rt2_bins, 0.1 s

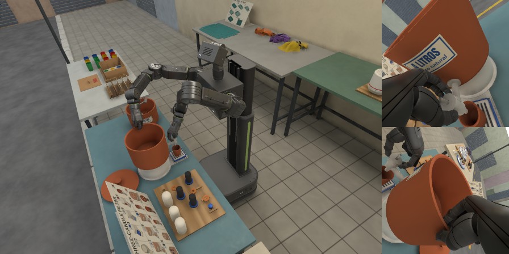R 581 -47 984, 29 2 -96, -5 100 1, 0, tips 12 30 104, 20 43 106, 6 43 105, -9 36 47, -18 35 43. L 407 45 890, 0 0 -100, -90 -45 0, 25, tips 13 -20 104, 20 -58 106, 5 -58 105, -8 -34 50, -18 -33 45. Base. Camera 632 1046 1858, -25 -71 -66, -90 42 -11

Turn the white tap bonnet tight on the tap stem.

0 128 128 128 128 128 128 255 128 128 128 128 128 128 128 128 128 128 128 128 128 128 128 128 128 128 128 128 108 223 128 128 128 128 128 128 128 128 128 128 127 127 128 127 127 128 128 128
